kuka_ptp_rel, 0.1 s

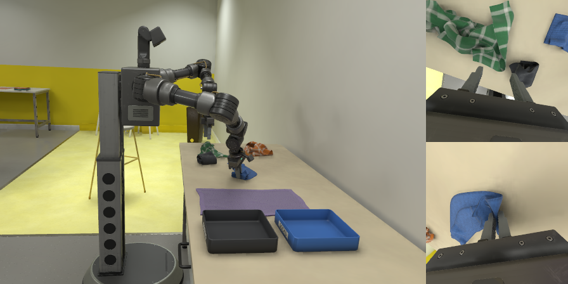R joints 84 36 -115 102 -40 -14 5, 535 -180 843, 22 31 -92, -54 -75 -38, 8. L joints 107 29 -123 127 -62 -2 13, 417 215 958, 0 0 -100, 18 -98 0, 60. Torso joints 781. Base. Camera 139 -1819 1385, 15 96 -22, 99 -14 5

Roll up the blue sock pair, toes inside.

R: PTP_REL {A1 0.99, A2 -1.45, A3 -0.01, A4 -0.62, A5 -2.45, A6 0.93, A7 1.62}
R: GRIP(6.9)
L: PTP_REL {A1 0.02, A2 -0.04, A3 0.02, A4 0.06, A5 -0.02, A6 -0.01, A7 0.10}
